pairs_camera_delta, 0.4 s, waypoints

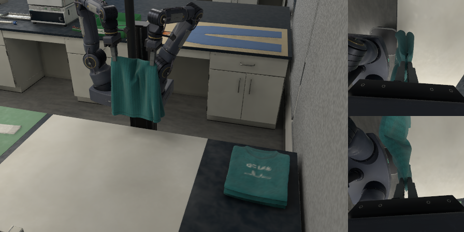R -297 -291 1762, 6 89 45, -26 45 -86, 7. L -105 -262 1719, -12 86 49, -26 45 -86, 6. Base. Camera 1128, 0 -85 -53

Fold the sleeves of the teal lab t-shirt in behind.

R: position x=+2 y=+6 z=-8 rotation rx=-0.5 ry=+2.4 rz=-4.4 grip=-3 | L: position x=-29 y=+1 z=-2 rotation rx=+2.0 ry=-2.2 rz=+3.8 grip=-2 | base forward=+0 left=+0 turn_left=+0.0
